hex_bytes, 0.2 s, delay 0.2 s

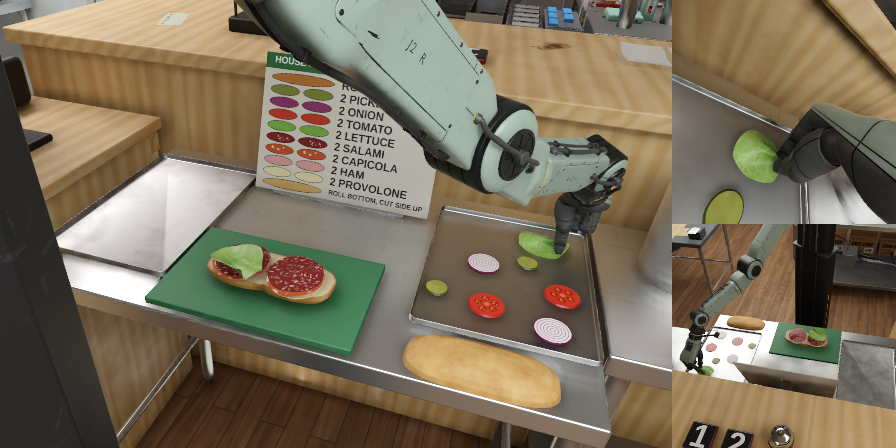R 465 585 859, 0 100 0, 54 0 84, 0, tips 20 45 149, 23 63 151, 8 52 79, -13 49 70. Base. Camera 609, 2 54 84, 100 -4 0

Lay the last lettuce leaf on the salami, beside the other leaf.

81A7EF699800800800FFF80080080080080080080080080080080E7F9800800800
